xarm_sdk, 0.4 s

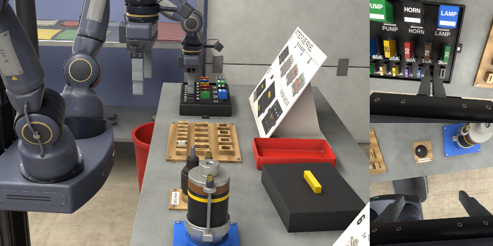R 325 -329 291, 0 0 -100, 0 -100 0, 110. L 389 310 75, 0 0 -100, 5 -100 0, 4. Base. Camera 477 -1353 596, -6 93 -36, 100 7 2
right.set_servo_cartesian([325.2, -328.7, 291.4, 180.0, 0.1, 0.0])
right.set_gripper_position(850)
left.set_servo_cartesian([389.0, 310.2, 75.2, 180.0, 0.0, 2.9])
left.set_gripper_position(32)
base.move(0.0, 0.0, 0.0)

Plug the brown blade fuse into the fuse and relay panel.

right.set_servo_cartesian([324.5, -329.0, 291.5, 180.0, 0.1, 0.0])
left.set_servo_cartesian([388.3, 309.4, 64.3, 179.9, 0.1, 2.9])
left.set_gripper_position(1)
base.move(0.0, 0.1, 0.0)
